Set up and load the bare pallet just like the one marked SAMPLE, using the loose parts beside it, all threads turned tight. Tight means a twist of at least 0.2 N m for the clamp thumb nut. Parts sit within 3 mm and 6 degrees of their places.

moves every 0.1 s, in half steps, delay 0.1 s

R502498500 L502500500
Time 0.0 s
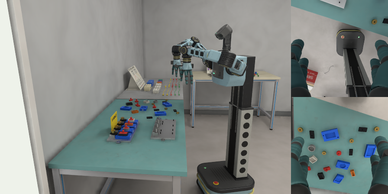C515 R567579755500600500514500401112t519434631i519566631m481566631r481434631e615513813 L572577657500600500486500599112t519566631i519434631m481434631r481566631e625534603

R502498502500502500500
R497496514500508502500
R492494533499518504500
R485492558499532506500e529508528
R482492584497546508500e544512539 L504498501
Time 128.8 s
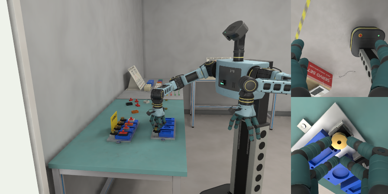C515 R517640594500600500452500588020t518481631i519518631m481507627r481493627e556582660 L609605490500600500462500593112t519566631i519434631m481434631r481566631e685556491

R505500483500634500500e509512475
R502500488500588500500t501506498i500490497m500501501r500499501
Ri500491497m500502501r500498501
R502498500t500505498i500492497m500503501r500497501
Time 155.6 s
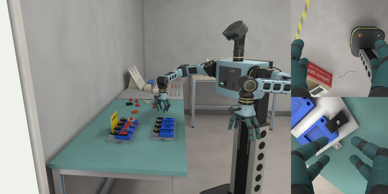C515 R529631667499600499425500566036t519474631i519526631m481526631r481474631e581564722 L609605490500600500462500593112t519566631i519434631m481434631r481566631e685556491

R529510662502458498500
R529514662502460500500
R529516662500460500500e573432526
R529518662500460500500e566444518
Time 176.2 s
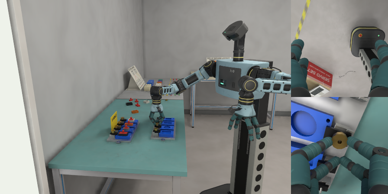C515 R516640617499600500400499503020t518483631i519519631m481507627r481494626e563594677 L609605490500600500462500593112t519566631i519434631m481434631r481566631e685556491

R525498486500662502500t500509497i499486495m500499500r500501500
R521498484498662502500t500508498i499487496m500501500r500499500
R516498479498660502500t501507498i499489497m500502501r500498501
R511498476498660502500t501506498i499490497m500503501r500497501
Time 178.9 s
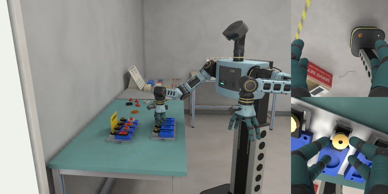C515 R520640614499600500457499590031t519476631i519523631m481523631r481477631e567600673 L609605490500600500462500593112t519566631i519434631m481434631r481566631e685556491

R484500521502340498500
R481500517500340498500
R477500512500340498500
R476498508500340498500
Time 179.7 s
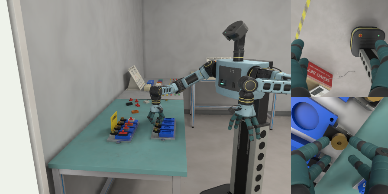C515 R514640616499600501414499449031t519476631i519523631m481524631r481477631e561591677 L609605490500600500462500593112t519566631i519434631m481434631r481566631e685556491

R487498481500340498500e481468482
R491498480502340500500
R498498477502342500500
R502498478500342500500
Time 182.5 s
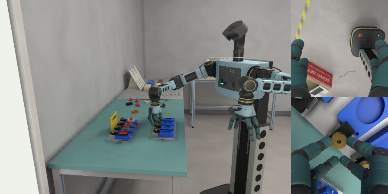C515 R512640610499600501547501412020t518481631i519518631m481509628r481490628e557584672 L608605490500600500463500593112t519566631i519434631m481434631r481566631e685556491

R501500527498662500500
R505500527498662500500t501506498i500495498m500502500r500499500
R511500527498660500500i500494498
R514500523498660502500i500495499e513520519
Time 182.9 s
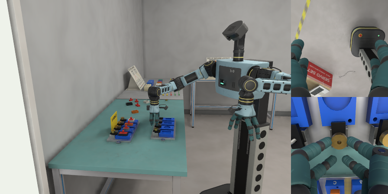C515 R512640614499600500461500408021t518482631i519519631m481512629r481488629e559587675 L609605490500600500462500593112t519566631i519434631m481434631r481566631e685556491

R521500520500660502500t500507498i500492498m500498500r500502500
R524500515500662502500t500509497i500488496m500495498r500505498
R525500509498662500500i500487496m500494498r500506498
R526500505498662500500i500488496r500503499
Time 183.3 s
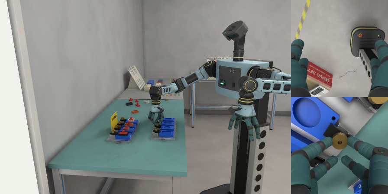C515 R514640616499600500407499462020t518483631i519519631m481509628r481490628e561590677 L609605490500600500462500593112t519566631i519434631m481434631r481566631e685556491

R527498499498660500500t500507498i499489497m500499500r500500501
R526498493500660500500t500506498i499491497m500502501r500498501
R525500488500660502500t501505499i499492498m500504502r500497502e518530481
R521500484500662502500t501504499i499494498m500505502r500496501
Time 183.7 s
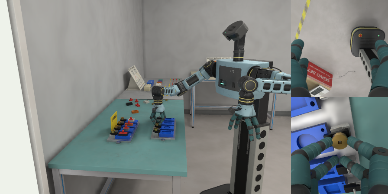C515 R519640616499600500418499557020t518482631i519519631m481509628r481491629e565597676 L609605490500600500462500593112t519566631i519434631m481434631r481566631e685556491

R516500481498662502500t501503499i499495498m500505501r500495501
R510500477498662502500i499496499m500504501r500495501
R504500476498660502500t500502500i499496499m500503501
R502498478500652500500t500504499i499491498m500499500r500501500
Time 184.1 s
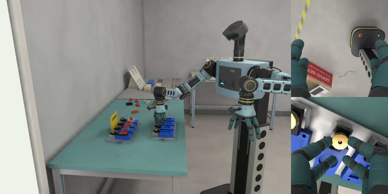C515 R520640612499600500493500600021t519482631i519520631m481513630r481486630e568602670 L609605490500600500462500593112t519566631i519434631m481434631r481566631e685556491

R501500484500612500500t500507498i499488496m500494498r500506498e511514463
R501500492500564500500i499488496m500495498r500505498
Rt500506498i499491497m500498499r500502499
Rt500504499i499493498m500502501r500498501
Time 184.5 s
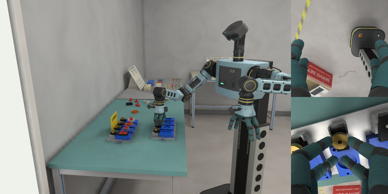C515 R520640610499600500540500592020t519483631i519519631m481509628r481490628e570604666 L608606490500600500463500593112t519566631i519434631m481434631r481566631e685556491

Ri499494498m500503501r500497501
Rt500503499m500504501r500497501
Ri500496499m500502501
Rt500501500i500498500m500499500r500501500
Rt500499500i500501500m500499500r500501500
Rt500497500i500503500m500501500r500498500
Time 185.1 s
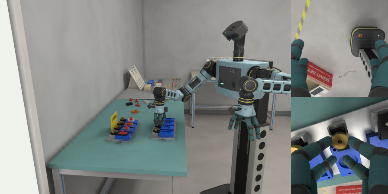C515 R520640610499600500542500591022t519482631i519520631m481512630r481488629e570604666 L609605490500600500462500593112t519566631i519434631m481434631r481566631e685556491

Rt500495500i500505500m500504500r500495500
Rt500495500i500506500m500509501r500492501
Rt500497500i500502500m500509501r500492501
Rm500507501r500493501
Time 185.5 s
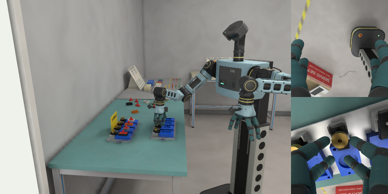C515 R520640610499600501541500591033t519476631i519525631m481519630r481481630e570604666 L609605490500600500462500593112t519566631i519434631m481434631r481566631e685556491

R501498504500492500500i500498500m500505501
R502498511500450500500r500497501
R505498517500402500500i500499500
R502500523500366500500
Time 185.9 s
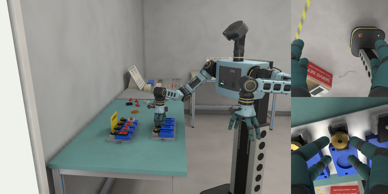C515 R521640611499600501520500598031t519476631i519524631m481523631r481477631e569603668 L609606490500600500462500593112t519566631i519434631m481434631r481566631e685556491

R499500526500350500500
R493500527500344498500
R489498524500340498500e477462536
R484498521502340498500e474460530
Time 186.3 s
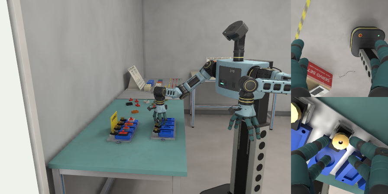C515 R520640614499600500440499580031t519476631i519524631m481523631r481476631e566599674 L609605490500600500462500593112t519566631i519434631m481434631r481566631e685556491

R480498519502340498500e475460524
R477500514500340498500
R476500508500340498500
R477500502500340498500
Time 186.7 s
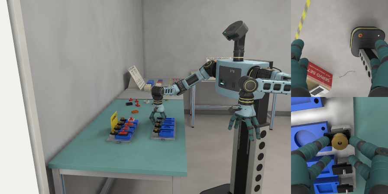C515 R516640616499600501400499504031t519476631i519524631m481523631r481476631e562593677 L609605490500600500462500593112t519566631i519434631m481434631r481566631e685556491

R478498496500338500500
R479498490500338500500
R483498485500340500500
R487498481502340500500
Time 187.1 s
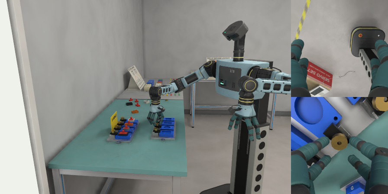C515 R513640615499600500434500425031t519476631i519524631m481523631r481476631e559589676 L609605490500600500462500593112t519566631i519434631m481434631r481566631e685556491

R492498478500340500500
R496498477500338500500
R502498478500338500500e485474483
R508498479502338500500
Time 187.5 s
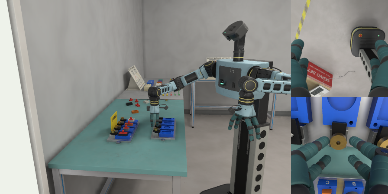C515 R511640611499600500506500400031t519476631i519524631m481523631r481476631e558586674 L609605490500600500462500593112t519566631i519434631m481434631r481566631e685556491

R513498482502340500500
R519498483502340500500
R523500488502340498500
R524498492502340498500
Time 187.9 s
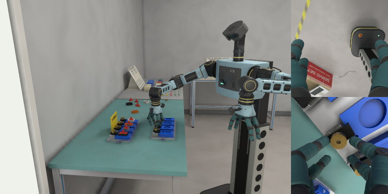C515 R513640608499600501582501442031t519476631i519524631m481523631r481476631e556583672 L609605490500600500462500593112t519566631i519434631m481434631r481566631e685556491

R525498498500340498500
R526500505500340498500
R525500509500346498500t500506500i500495500m500495500r500505500
R519500508500388500500
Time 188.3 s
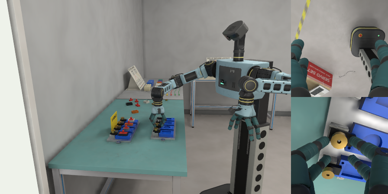C515 R518640608499600501593501537029t519477631i519523631m481523631r481477631e556581674 L609605490500600500462500593112t519566631i519434631m481434631r481566631e685556491

R511498506500436500500t500506500i500495500m500495500r500505500
Rt500503499i500496499m500497499r500503499
Rt499509496i500487495m500488495r500512495
Rt499515494i500478491m500480492r500520492
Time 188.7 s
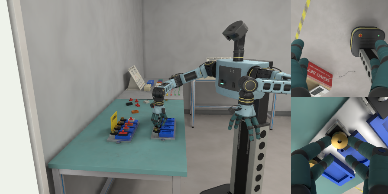C515 R519640608499600500579500561022t519481632i519520631m481518631r481482631e556580676 L609605490500600500462500593112t519566631i519434631m481434631r481566631e685556491

R502498500500508500500t500514494i500479491
R496498499500550500500t500514494i500479491e498498491
R489498496500596502500t500513496i500481493m500495498r500505498
R482498497498634502500t500511497i500483494m500497499r500503499
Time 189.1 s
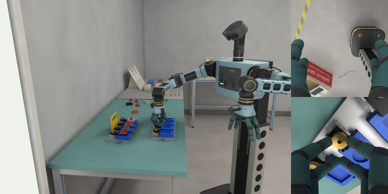C515 R518640608499600501587500550019t519482630i519518631m481506626r481494626e556580675 L608605490500600500462500593112t519566631i519434631m481434631r481566631e685556491

R478498498498650502500t500510497i500485495m500498500r500502500
R477498504498658502500t500510497i500486495m500499500r500501500
R478498510500660500500t500508497i500489496m500501500r500499500
R481498515498660500500t500507498i500491497m500503501r500497501
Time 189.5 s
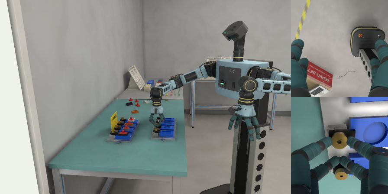C515 R514640608499600500592501461020t518482631i519518631m481507627r481493627e556583672 L609605490500600500462500593112t519566631i519434631m481434631r481566631e685557491

R484498519500660502500t500506499i500493498m500504502r500496502e504508499
R490498523500662502500t500505499m500504502r500496502
R493500525500662502500m500503501r500497501
R499500526498662502500i499494498m500503500r500497500
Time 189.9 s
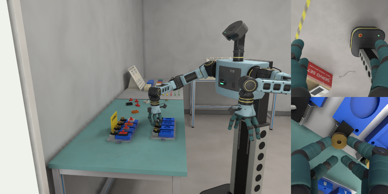C515 R512640611499600501527501404021t518481632i519518631m481511629r481489629e557584673 L609605490500600500462500593112t519566631i519434631m481434631r481566631e685556491

R503500527498660502500t501505499i499496499m500503501r500497501
R509500526498660500500t501504499i499496499r500497501
R514500523498660500500t501506498i499494498m500500501r500500501
R519500520498662500500i499493498m500499500r500501500e514522515
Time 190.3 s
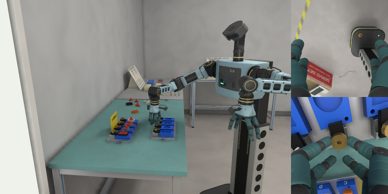C515 R512640615499600500443500418021t519482631i519519631m481513630r481486630e559588676 L609605490500600500462500593112t519566631i519434631m481434631r481566631e685556491

R521498516498662502500t500505498i499493498
R524498511498662502500i499494498m500500499r500500499
R528498505500660500500t500504499i499495499m500501500r500499500
R527500499498660500500i499494498
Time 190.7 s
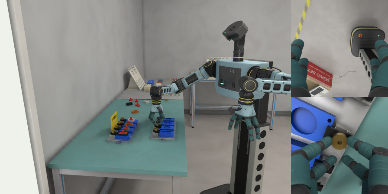C515 R516640616499600500400499493021t519482631i519519631m481513629r481487629e562592678 L609605490500600500462500593112t519566631i519434631m481434631r481566631e685556491

R525500495498662500500t500506498i499490497m500497499r500503499
R524500490498662500500i499489497
R521498486500662500500i499490497e519530475
R518498481500660500500i499491497e516528466
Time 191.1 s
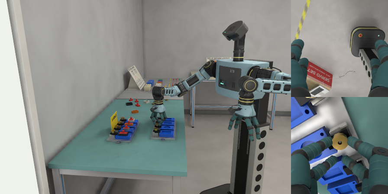C515 R519640615499600500432500574020t519482631i519519631m481510629r481489629e565598675 L609605490500600500462500593112t519566631i519434631m481434631r481566631e685556491

R512498478500660502500t500505499i499491497m500501500r500499500e517528461
R506498477500660502500t500504499i499492497e519528455
R502500478500652502500i499492497e519524451
R501500484500612500500i498492498m500502501r500499501e513516462
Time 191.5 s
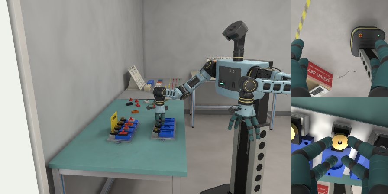C515 R520640612499600500503500600021t518482631i519519631m481511629r481489629e568602671 L609605490500600500462500593112t519566631i519434631m481434631r481566631e685556491

R501500492500564500500i498492498
R503498496i498492497m500501500
Ri498492498
Ri498493498
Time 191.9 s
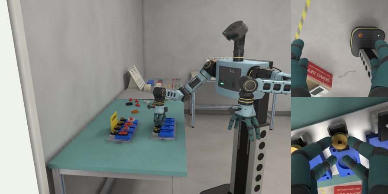C515 R520640610499600501540500592021t519482631i519519631m481512629r481488630e569604666 L609606490500600500463500593112t519566631i519434631m481434631r481566631e685556491

Ri498493498
Rt500503499i499494498
Rt500501500i500498500
Rt500499500i500501500m500501500r500499500
Rt500497500i500503500m500503500r500496500
Rt500495499i500505499m500506500r500494500
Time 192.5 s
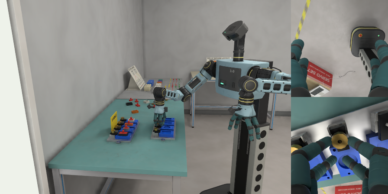C515 R520640610499600501541500591024t519480631i519521631m481513629r481487630e569604666 L609605490500600500462500593112t519566631i519434631m481434631r481566631e685556491

Rt500495500i500505500m500508502r500492501
Rt500497500i500502500m500507502r500493501
Rm500506501r500494501
R501500504500492500500i500499500m500504501
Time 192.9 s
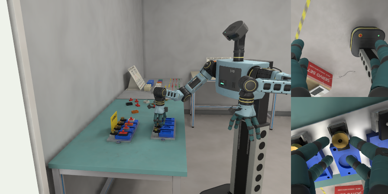C515 R520640610499600501540500591032t519476631i519524631m481521631r481479630e569604666 L609605490500600500462500593112t519566631i519434631m481434631r481566631e685556491

R502500511500454500500
R505498517500408500500
R502498523500374500500
R499500526500358500500
